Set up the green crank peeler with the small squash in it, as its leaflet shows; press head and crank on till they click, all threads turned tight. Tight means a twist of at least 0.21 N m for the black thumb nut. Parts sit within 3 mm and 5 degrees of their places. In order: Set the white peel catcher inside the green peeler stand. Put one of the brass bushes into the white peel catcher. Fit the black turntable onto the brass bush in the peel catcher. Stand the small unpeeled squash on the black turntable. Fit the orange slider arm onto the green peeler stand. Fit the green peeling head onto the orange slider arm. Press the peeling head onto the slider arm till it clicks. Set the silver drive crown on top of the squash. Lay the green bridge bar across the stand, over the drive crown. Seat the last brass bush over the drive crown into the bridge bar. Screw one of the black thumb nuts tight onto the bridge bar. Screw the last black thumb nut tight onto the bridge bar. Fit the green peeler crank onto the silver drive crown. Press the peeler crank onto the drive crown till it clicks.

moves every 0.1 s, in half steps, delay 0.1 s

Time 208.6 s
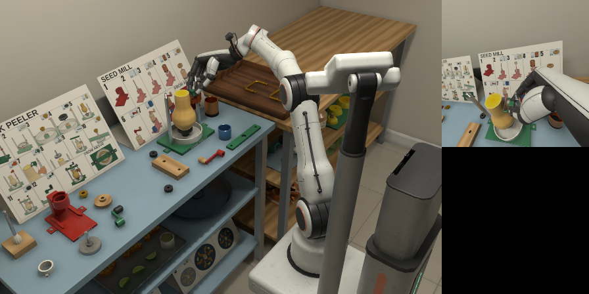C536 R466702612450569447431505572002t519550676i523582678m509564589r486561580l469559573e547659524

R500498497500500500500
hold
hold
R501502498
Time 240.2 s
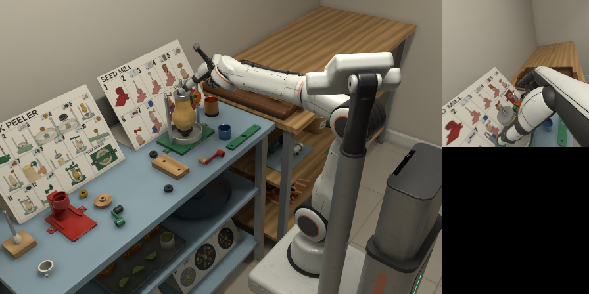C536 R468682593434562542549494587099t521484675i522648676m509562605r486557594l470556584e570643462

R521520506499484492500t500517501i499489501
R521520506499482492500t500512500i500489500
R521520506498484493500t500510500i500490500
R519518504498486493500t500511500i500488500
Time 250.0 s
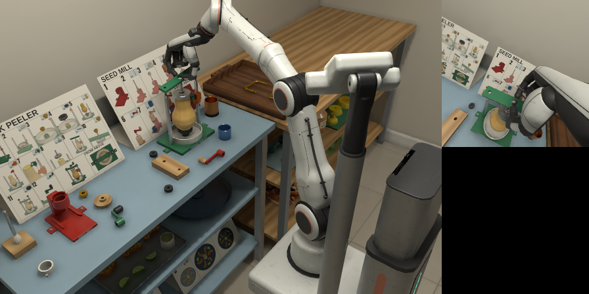C536 R455685601486598485423499563013t525541655i525588657m509563589r485561579l469559572e541650506

hold
hold
R500496500494502495500
R502494501488502493500
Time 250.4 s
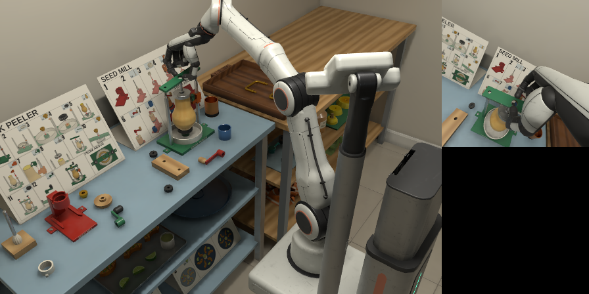C536 R455685600487598485423500563013t525541655i525588657m509563589r485561579l469559572e542650506

R500494503484500491500
R502492501483500490500
R500494500483502490500
R500494500486502492500
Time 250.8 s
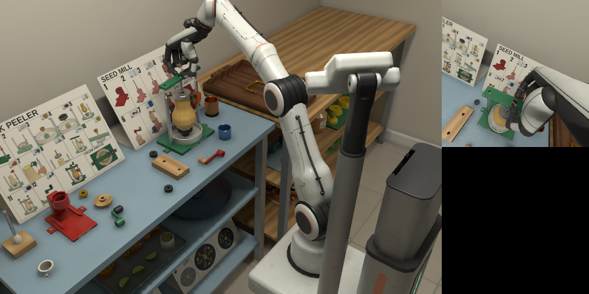C536 R456683601493596474424512564013t525541655i525588657m509563589r485561579l469559572e536656515

R501496498491500496500
hold
hold
R501498498t502512495
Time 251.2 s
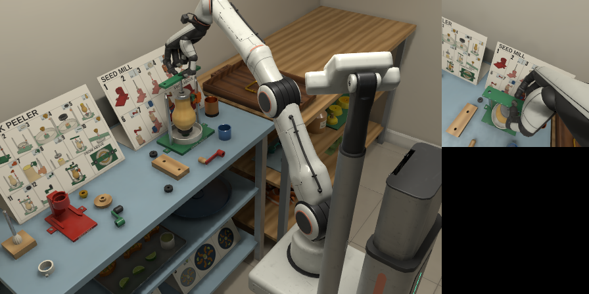C536 R456683600496595468425518563013t525541655i525588657m509563589r485561579l469559572e533661522

hold
R501500498
R501506498
R501516498
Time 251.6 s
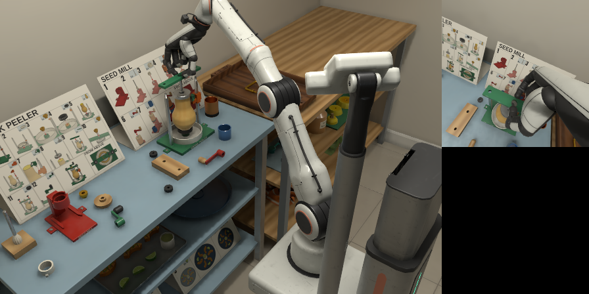C536 R456683601496595468425518563013t525541655i525588657m509563589r485561579l469559572e533661522

R501522498
R501520498
R501510498
hold
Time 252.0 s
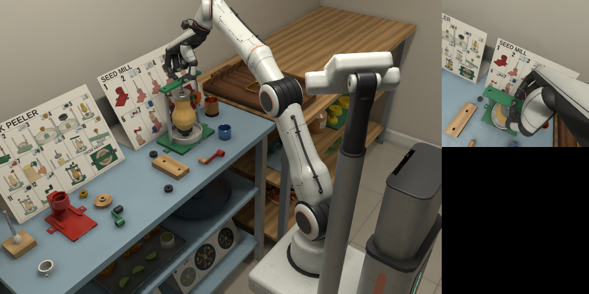C536 R456688601496595468425518563013t525541655i525588657m509563589r485561579l469559572e534659520

hold
R503502500500498500500
R503506500
R503510500498498499500
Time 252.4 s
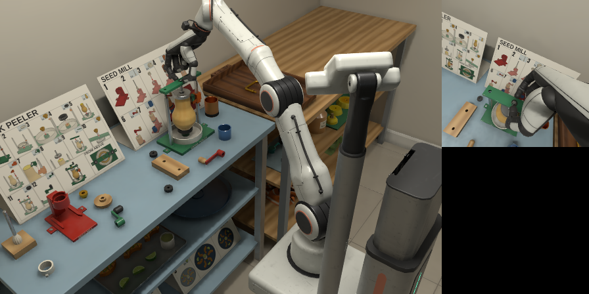C536 R456689601496595468424518563013t525541655i525588657m509563589r485561579l469559572e534659519

R501512498
R501516498500500500500
R501516498
R501510498
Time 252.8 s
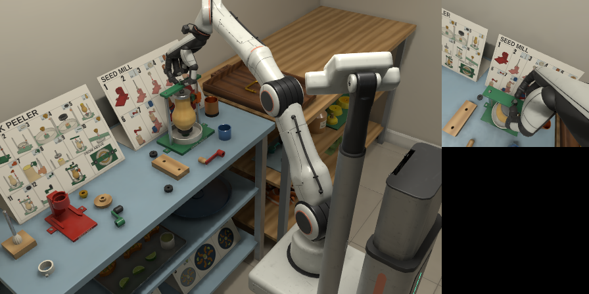C536 R456692601497595468424519562013t525541655i525588657m509563589r485561579l469559572e534659519

R501506498
hold
R501498498
hold
hold
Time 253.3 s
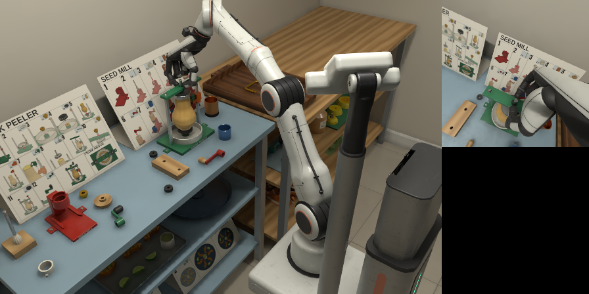C536 R456694601497595468424519562013t525541655i525588657m509563589r485561579l469559572e535658518

Rt501509496i501492496
R502498497t500503499i500497499
Rt500499500i500501500
Rt500498500
Rt500497500i500502500
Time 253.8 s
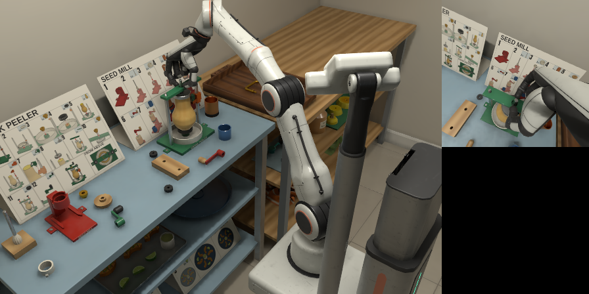C536 R456694601497595468424519562014t525541655i525589658m509563589r485561579l469559572e535658518

Rt500497500i500503500
Rt499496500i499506500m500499502r500499502l500499502
Rt499499500i499505499m500499508
Rm500499508r500497509l501497507
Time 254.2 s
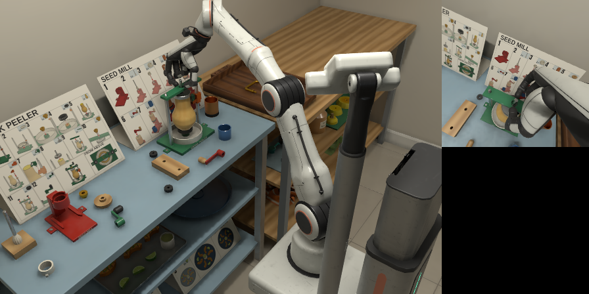C536 R456694601497595468424519562019t525538655i525592658m509563590r485560580l469559572e535658518

Rm500500509r500498506l501498504
R501496498t500499500i500501500m500500508l501498508
R501486498t500497500i500504500m500500507r501498505l501499506
R501472498l501499506
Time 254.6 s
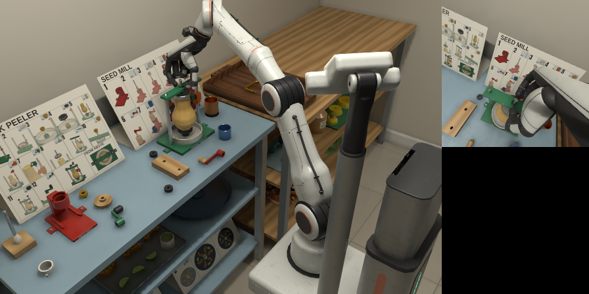C536 R456694601497595468424519562021t524537655i524596657m509562601r486558587l469556579e535658518

R501454498i500502500r500499504
R498442496r500501502
R486448485r499501502
R471466468
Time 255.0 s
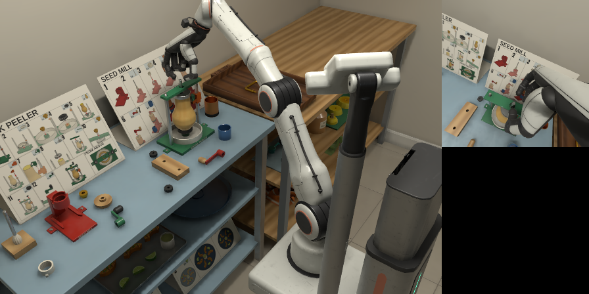C536 R455683600497595468424518562025t524534655i524599657m509562605r486556592l470555585e532662523

R451482448
R438494436
R435498433
R445498441
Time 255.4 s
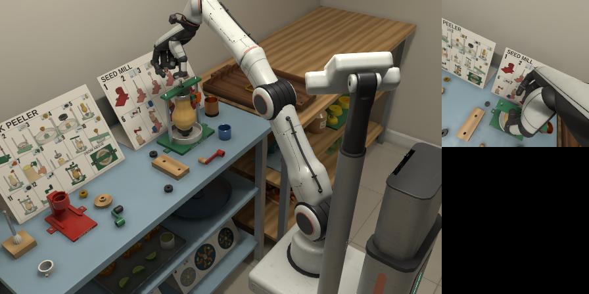C536 R445680591497595468424519562025t524534655i524599657m509562605r486557593l470555585e529661518

R460498457500500500500
R478498473
R491498488
hold
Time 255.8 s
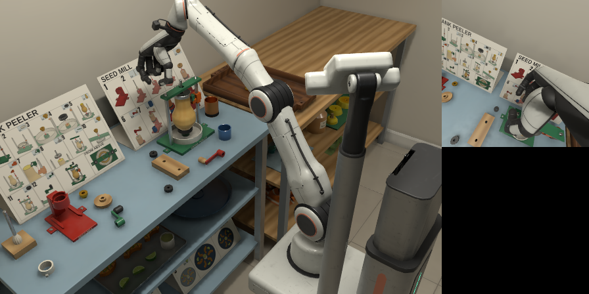C536 R436681581498595468424519562025t524534655i524599657m509562605r486557593l470555585e526659513

hold
hold
Rt499499501i499502502
Rt500492511i498512513
Rt500474520i497530520
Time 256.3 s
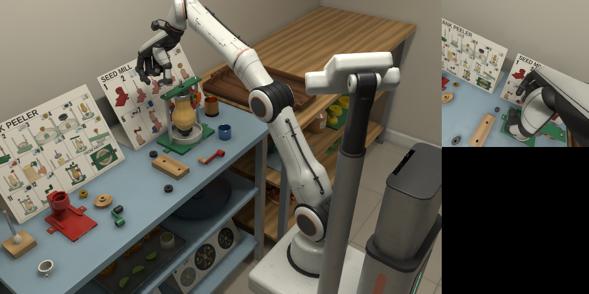C536 R436680581497595468424519562025t524534655i524599657m509562605r486557593l470555585e526659513

Rt502460519i498541516
Rt500462509i500533506
Rt497475500i501515500
Ri501506499
